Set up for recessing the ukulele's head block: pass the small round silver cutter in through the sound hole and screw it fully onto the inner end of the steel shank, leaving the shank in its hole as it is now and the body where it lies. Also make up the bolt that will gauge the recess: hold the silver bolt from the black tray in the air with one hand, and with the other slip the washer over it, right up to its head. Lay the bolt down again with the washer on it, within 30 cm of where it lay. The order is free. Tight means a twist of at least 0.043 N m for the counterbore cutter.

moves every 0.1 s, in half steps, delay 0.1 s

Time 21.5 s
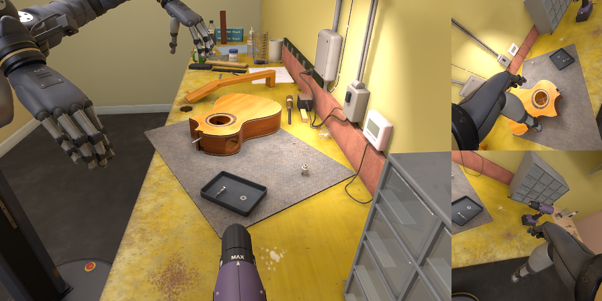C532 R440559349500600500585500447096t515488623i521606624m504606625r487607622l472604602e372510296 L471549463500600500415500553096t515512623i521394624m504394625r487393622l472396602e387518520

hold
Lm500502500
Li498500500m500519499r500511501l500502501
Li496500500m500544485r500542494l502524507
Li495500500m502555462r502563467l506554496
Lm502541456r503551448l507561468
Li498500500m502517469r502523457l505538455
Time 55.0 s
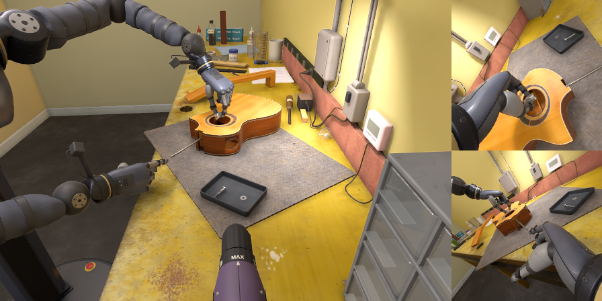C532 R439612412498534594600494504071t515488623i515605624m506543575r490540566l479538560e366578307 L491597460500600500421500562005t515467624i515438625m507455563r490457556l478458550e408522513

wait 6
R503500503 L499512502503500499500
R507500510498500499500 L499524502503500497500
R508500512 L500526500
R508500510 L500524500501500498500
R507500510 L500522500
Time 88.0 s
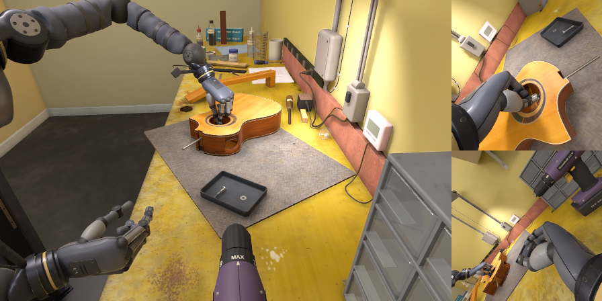C532 R458589342534500594594500466014t515526624i515567626m506543575r490541566l478539560e351561280 L491604462500600500422500562000t513459625i517449625m506456570r490459563l478461557e410523512

L508496493m500500501r500500501
Lt502496499i500501500m500500502l500500501
L498498499t502497499r500500502
Lm500500502l500500502
Lt502495498i500503499
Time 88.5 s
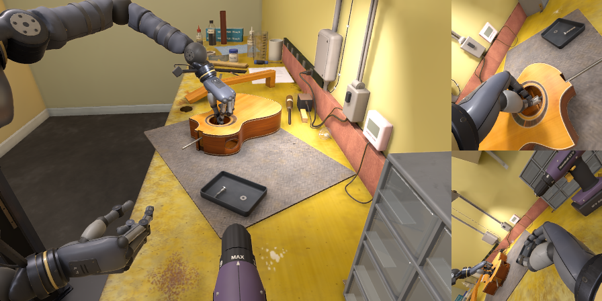C532 R458588342534500594594500466014t515526624i515567626m506543575r490541566l478539560e351561280 L492604461500600500422500562000t513460625i517449626m506457572r491460564l478461558e410524512

Lt502494499l501500500
Lm500500499r500500499
L506502496t502495499
L510506492t502496499i501501500
L508510493t502497499m500500501r500500501
L501514498t502496499
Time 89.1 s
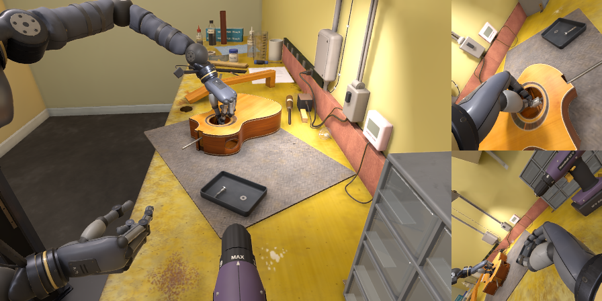C532 R458588342534500594594500466014t515526624i515567626m506543575r490541566l478539560e351561280 L494604460500600500422500562000t513460625i517449626m506457572r491460564l479461558e412526511

L493514506i500502499
L489514510t502495498m500500499r499500500
L486514511i500504499
L486510511i501507498m500500498r500500499l500500499
L490500508t501497499r500500498
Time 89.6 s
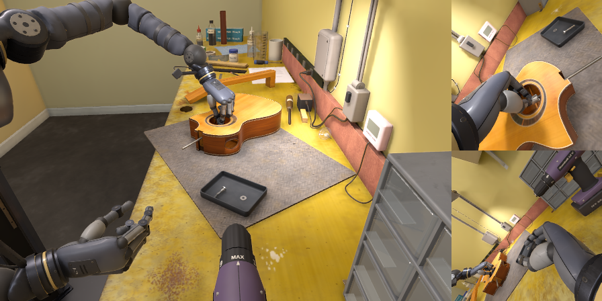C532 R458589342534500594594500466014t515526624i515567626m506543575r490541566l478539560e351561280 L492605461500600500422500562000t514457624i517446626m506457572r490460565l479461558e411524512

L494494504
L501492498i500506498m500500499l500500499
L510492493t502496499
L510496493t502495499
hold
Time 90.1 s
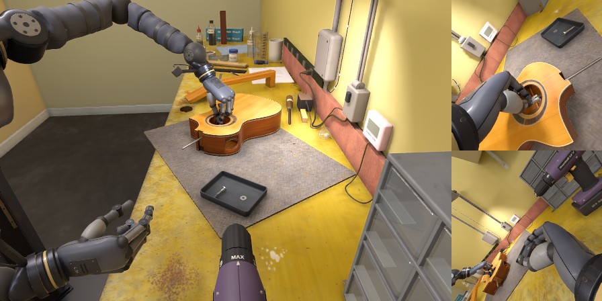C532 R458588342534500594594500466014t515526624i515567626m506543575r490541566l478539560e351561280 L492604461500600500422500562000t513459624i516448626m506456571r490460563l479461557e410523512

hold
hold
L499500497507500508500
L501502494514500517500
L505508494517500521500t502496499
L506512496517500521500i501504499
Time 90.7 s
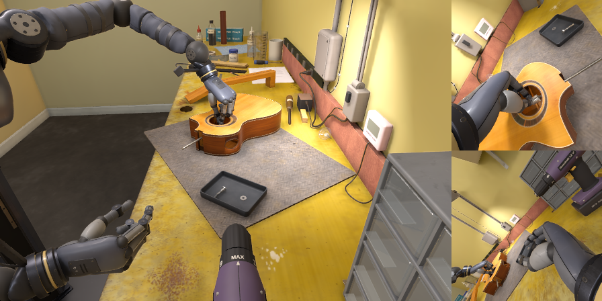C532 R458588342534500594594500466014t515526624i515567626m506543575r490541566l478539560e351561280 L492604461494600505422492562000t513458625i516448626m506456570r490460563l479461557e413526511

L503514499
L497516501503500503500
L494520504
L494524504500500500500i500504499
L493526506492500490500
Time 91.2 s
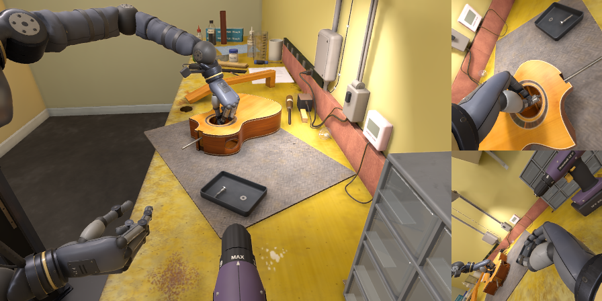C532 R458588342534500594594500466014t515526624i515567626m506543575r490541566l478539560e351561280 L492606460485598512423481561000t513459625i517448626m506457570r490460563l479461557e417532508

L490524507483502479500t502494499i501507498
L490524507478502475500
L491526505477502474500
L493526506477502474500
L496526505478500475500e473510516
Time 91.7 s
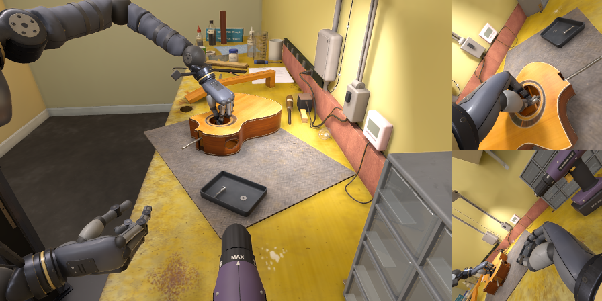C532 R457588342534500594594500466014t515526624i515567626m506543575r490541566l478539560e351561280 L492605461505600498422505562000t513459625i517449626m506457570r490460563l479461557e410523512

L498526504483498479500
L499526502485500485500
R507502503 L501526503490500489500
L504526500492500490500
L505526498493500492500
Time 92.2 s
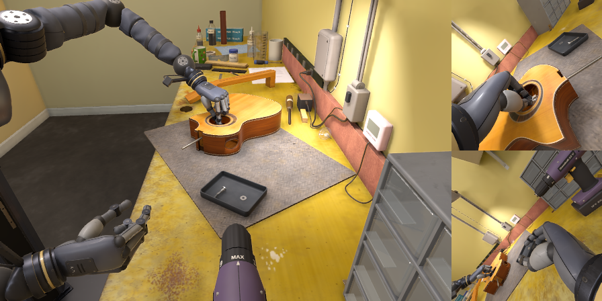C532 R457588342534500594594500466014t515526624i515567626m506543575r490541566l478539560e351561280 L491606462523596482425529560000t514458625i517449625m506457570r490460563l479461557e403527516

L506526496495500496500
L506522496
L503512497
L502502501502500505500
L501498503505500509500
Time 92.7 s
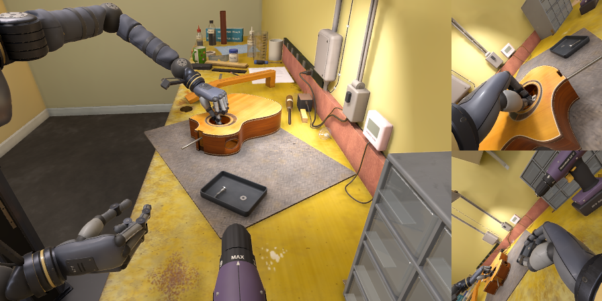C532 R457588342534500594594500466014t515526624i515567626m506543575r490541566l478539560e351561280 L490606462528594479427535559000t513457625i517449625m506457570r490460563l479461557e399531518

R501500498 L500494500508500510500
L497490501509498513500t502498499i499500500
L498490499508498510500i499500500m500500501r500500501l500500501
L497494501t502497499i500501500m500500502r500500502
L499498502t502496499i501503499
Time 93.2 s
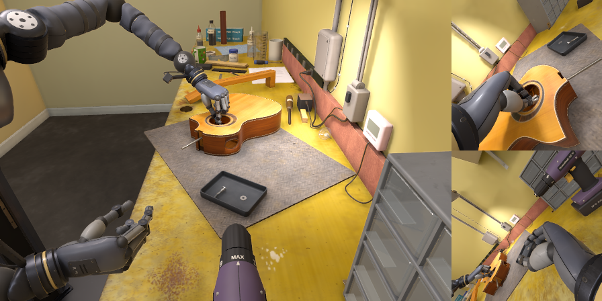C532 R458588342534500594594500466014t515526624i515567626m506543575r490541566l478539560e350561280 L490604462518597486424523560000t513459625i517449626m506457571r490460563l478461557e404522515

Lt502495499
Lr500500499l501500500
Li500504499m500500499
Ll501500499
L501500498501500503500l500500499
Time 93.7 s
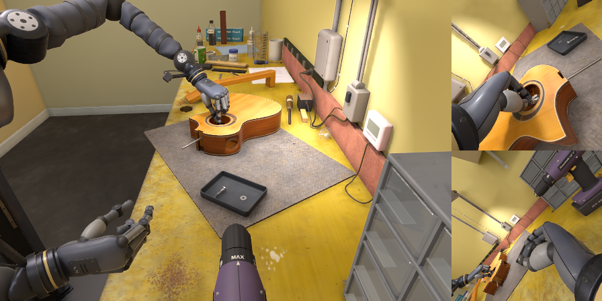C532 R458588342534500594594500466014t515526624i515567626m506543575r490541566l478539560e351561280 L490604462518597486424523560000t513459625i517448626m506456572r490460564l479460558e404521515

R500500500 L503500497506500507500t502496499i501504499
L507500494509500513500i501503499l500500501
L508500493513502519500t502496498m500500501
L508500493515500520500i500502499r500500501
L507500494512500517500t502498499i500499500
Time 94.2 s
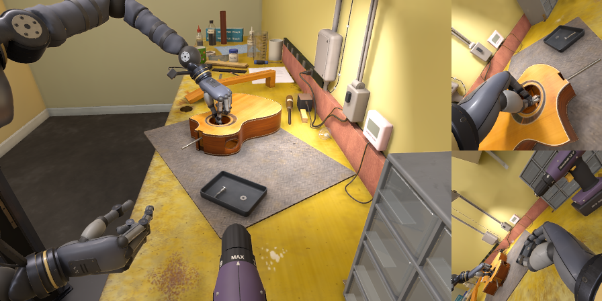C532 R458588342534500594594500466014t515526624i515567626m506543575r490541566l478539560e351561280 L491604461507600494422509562000t513460625i517450625m506457572r490460564l479461558e408519513

L505500498508500510500m500500501r500500501l500500501
L503498499505500504500m500500501r500500501
L500498500t501497499m500500502r500500501
Lr500500501l501500501
hold
hold
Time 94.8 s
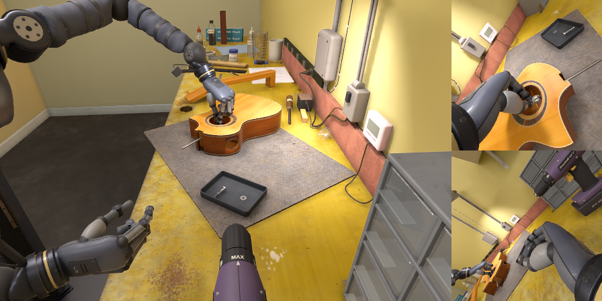C532 R458588342534500594594500466014t515526624i515567626m506543575r490541566l478539560e351561280 L492604461500600500422500562000t513461625i518450625m506457574r490460565l479461559e411521511

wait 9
L500500500
hold
hold
hold
Lt501497499
hold
hold
L504502495507500510500
L510504493515500520500
L510510493518498523500
L507516494515498520500m500500499
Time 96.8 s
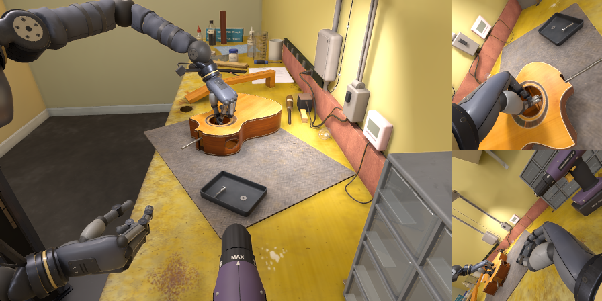C532 R458588342534500594594500466014t515526624i515567626m506543575r490541566l478539560e351561280 L493604460491599507422488562000t513461625i518450625m506457574r490460566l479461559e414525510

L501516498510500511500
L497516503t502496499
L494522504t502495499i500498500
L494526504498500499500
R504502502 L493526506491500491500
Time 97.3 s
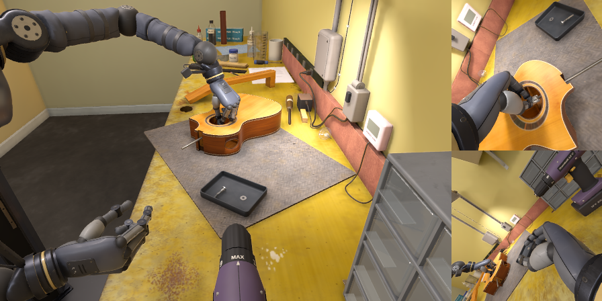C532 R458588342534500594594500466014t515526624i515567626m506543575r490541566l478539560e351561280 L493606460485598512423480560000t513462625i518451625m506457573r490460566l479461559e417533508

L490526507482502481500t502494499
L489526506478502475500t502491498i500503499r500500499l500500499
L491526505477502472500m500500498r500500498l500500498
L493528506478500475500t502494499i499499500m500500499
L496528505479500478500t503492499i500504499m500500498
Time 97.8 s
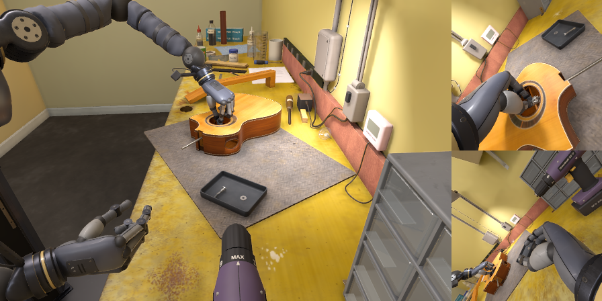C532 R457588342534500594594500466014t515526624i515567626m506543575r490541566l478539560e351561280 L492606460507600495422508562000t512461625i517451625m506457572r490460564l479461558e412522511

L498528505484500482500
L500528504489498486500r500499499l500500499
L504530500492500490500m500500499
R508504501 L506528501493500492500
L506528501493500492500r500500499
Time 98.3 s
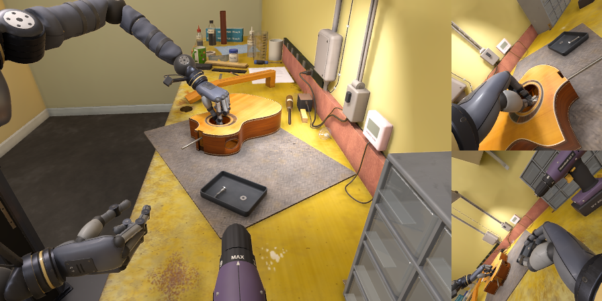C532 R457588342534500594594500466014t515526624i515567626m506543575r490541566l478539560e351561280 L491606461522596483425528560000t513459625i516448626m506456571r490459563l479461557e405524515

L507528499493500492500
L509530495495500496500
L509528495
L508520497
L506510501
